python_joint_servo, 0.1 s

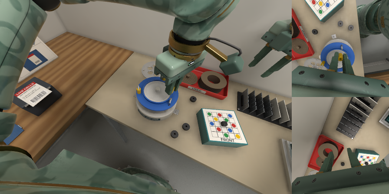R joints 130 42 -107 86 -108 110 63, 585 -258 167, 1 1 -100, -84 -54 -1, 42. L joints 126 15 -91 110 144 -107 1, 416 7 162, 1 1 -100, -80 60 0, 13. Torso joints 188. Base. Head 17 56. Camera 205 21 408, 54 17 -83, 30 -95 0
right.servo_j([2.272, 0.731, -1.866, 1.499, -1.880, 1.926, 1.104])
right.gripper.move(0.042)
left.servo_j([2.205, 0.265, -1.586, 1.916, 2.507, -1.865, 0.026])
left.gripper.move(0.013)
torso.move(0.188)
base.move(0.000, 0.000, 0.000)
head.move(0.302, 0.972)

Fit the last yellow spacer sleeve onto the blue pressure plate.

left.servo_j([2.217, 0.249, -1.579, 1.926, 2.512, -1.849, 0.051])
left.gripper.move(0.006)
